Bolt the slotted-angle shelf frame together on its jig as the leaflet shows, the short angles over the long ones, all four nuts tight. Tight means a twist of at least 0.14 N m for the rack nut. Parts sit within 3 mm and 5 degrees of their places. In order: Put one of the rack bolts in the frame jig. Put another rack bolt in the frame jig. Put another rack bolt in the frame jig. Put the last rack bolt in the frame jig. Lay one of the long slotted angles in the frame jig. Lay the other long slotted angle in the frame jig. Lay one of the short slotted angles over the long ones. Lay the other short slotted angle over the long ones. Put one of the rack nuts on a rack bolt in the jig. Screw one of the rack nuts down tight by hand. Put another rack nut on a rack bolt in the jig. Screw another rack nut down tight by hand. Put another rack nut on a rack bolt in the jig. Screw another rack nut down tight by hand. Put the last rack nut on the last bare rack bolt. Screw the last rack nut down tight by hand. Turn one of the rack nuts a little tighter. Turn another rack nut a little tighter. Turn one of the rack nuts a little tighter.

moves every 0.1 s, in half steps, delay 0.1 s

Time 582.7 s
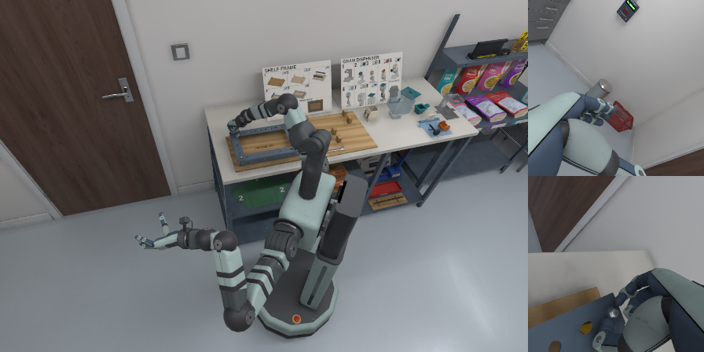C550 R472800572500600499433500574011t514523590i514555591m506537562r492534555e534708520 L417726383431505572567466567081t513510603i518411604m503411605r489410602e490748322

Rt500500501i500499500m499500500r499500500
Rt500499501i500502501m500500501r500500501
R501500502i499504502r500500501
Rt500498501i499504502
hold
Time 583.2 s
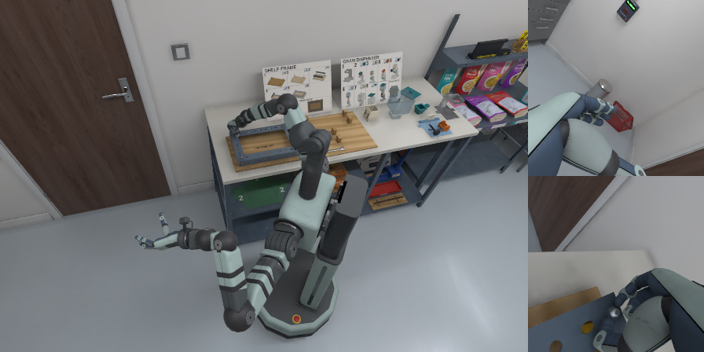C550 R472800572500600500433500574010t514523590i515555591m506537563r492534555e534708520 L417726383431505572567466567081t513510603i518411604m503411605r489410602e490748322

R503502500i499503502
R503504500i499503502
R503504500502502499500
R503506500i499503502
hold
Ri499504502
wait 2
R504510502
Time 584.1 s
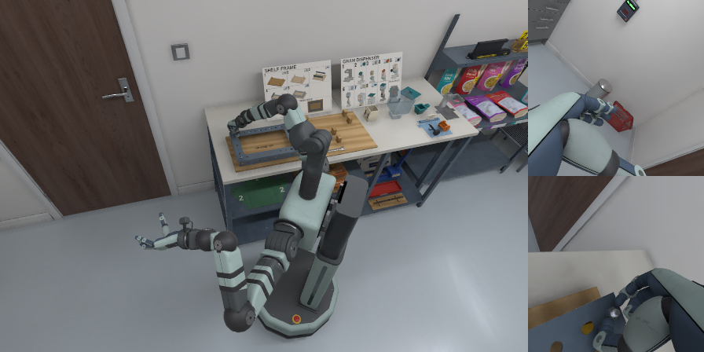C550 R472800572500600501434499575010t514523591i515555591m506537563r492534555e533708519 L417726383431505572567466566081t513510603i518411604m503411605r489410602e490748322

R504514502
R504518502
R504518502
R504520502t500500501i499504503
hold
Ri499505503
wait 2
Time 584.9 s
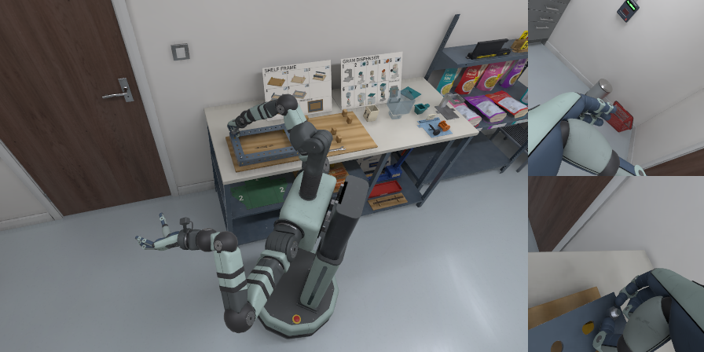C550 R472800572499600501434499575010t514523590i515555590m506537563r492534555e533709520 L417726383431505572567466566081t513510603i518411604m503411605r489410602e490748322

R504520502t500503501i500499502
R504524502496500498500t500504501i500497502
R506526500495500497500i500496501
R506528498t500499501
R506530498497502497500i500497502
Ri500497502
R506532498i500497502
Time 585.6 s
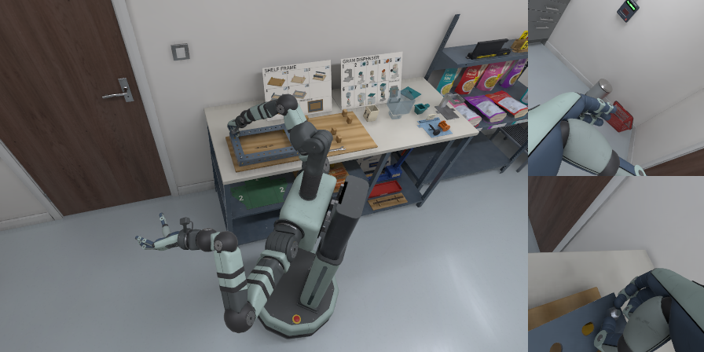C550 R471800572499600500435499576008t514524589i515552590m506537563r492534555e533709520 L417726383431505572567466566081t513510603i518411604m503411605r489410602e490748322

hold
Ri500497502
hold
R507532499496504495500i500497502
R507534499496512495500
R507532499498522494500i500498502
R509532498498530494500i499502502
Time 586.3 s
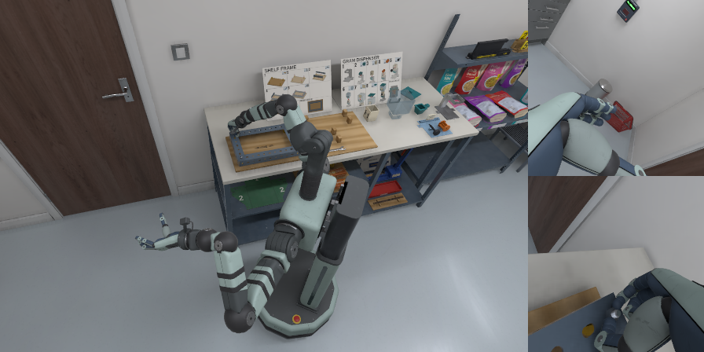C550 R471801572499600500438499578005t513524589i516547589m506537563r492534555e532709520 L418726383431505572567466566081t513510603i518411604m503411605r489410602e490748322

R509532498496536495500t502505499i500497499m500500498r500500499
R509532498497538497500t503512496i501491496m500500497r500500497
R509532498497534497500t505516494i503487494
R508532501496528495500m500500497
R508534501496520495500i503486493m500500497r500500498
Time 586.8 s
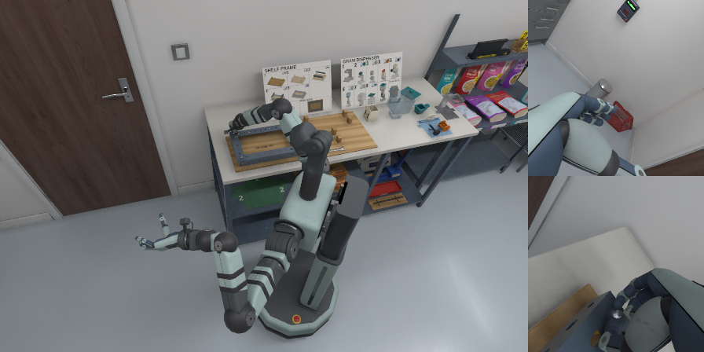C550 R471801572499600500465499594004t510526589i516549589m506537560r492534553e525711515 L417726382431505572566466566081t513510603i518411604m503411605r489410602e490748322

Rr500500498
hold
Rm500500497r500500498
hold
Rt511508497i502491496r500500498
